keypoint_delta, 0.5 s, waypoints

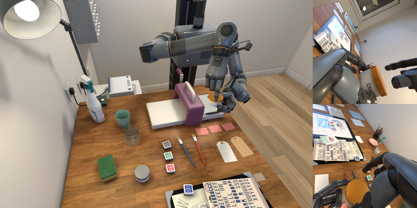R 248 423 554, 12 99 -7, -53 1 -85, 52, tips 17 0 123, 28 93 125, 6 44 75, -13 40 67. L 254 488 551, -92 -20 -33, -30 -15 94, 33, tips 16 -11 124, 26 -75 125, 6 -45 64, -14 -43 57. Camera 1446, 0 67 74, 100 0 0

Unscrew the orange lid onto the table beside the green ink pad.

R511494498491502491472501517t500500500i501500500m500500500r500500500 L500500500504502486495497515t508464492i497534488m500500500r500500500
